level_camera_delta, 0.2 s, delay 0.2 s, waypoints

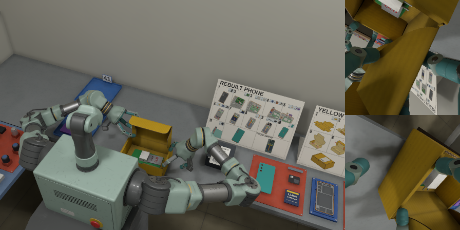R 73 1278 990, -47 87 15, -83 -49 26, 91, tips 0 -53 147, 46 27 147, -46 27 147. L -101 1218 1120, 82 50 -27, -26 75 61, 53, tips 0 32 147, 35 -20 147, -27 -15 146. Base. Camera 2151, 4 71 71, 100 -6 0

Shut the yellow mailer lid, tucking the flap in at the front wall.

R501511499499500497485t500499500i499489500m500494501 L480501503500499499511t500509500i501498500m493495500 B500500500
